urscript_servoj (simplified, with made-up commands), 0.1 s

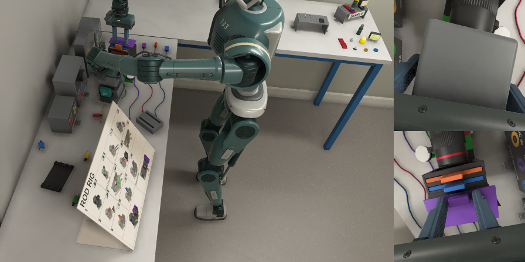R joints 98 31 -107 82 -76 72 -33, 536 -134 178, 1 14 -99, 99 -17 -1, 38. L joints 92 13 -121 59 -42 54 106, 562 26 103, -8 -45 -89, -99 17 0, 106. Torso joints 489. Base. Camera 244 1196 1226, -5 -63 -77, -99 -5 10
right: servoj([1.7179, 0.5401, -1.8650, 1.4227, -1.3231, 1.2614, -0.5770])
right: rq_move(167)
left: servoj([1.6122, 0.2347, -2.1165, 1.0243, -0.7272, 0.9486, 1.8466])
left: rq_move(10)
set_torso([0.489])
set_base([0.000, 0.000, 0.0000])

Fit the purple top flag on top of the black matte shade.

right: servoj([1.7474, 0.5490, -1.8496, 1.4265, -1.3055, 1.2960, -0.5801])
left: servoj([1.6550, 0.2710, -2.1110, 1.0581, -0.7233, 0.9775, 1.8521])
set_base([0.000, 0.000, -0.0004])
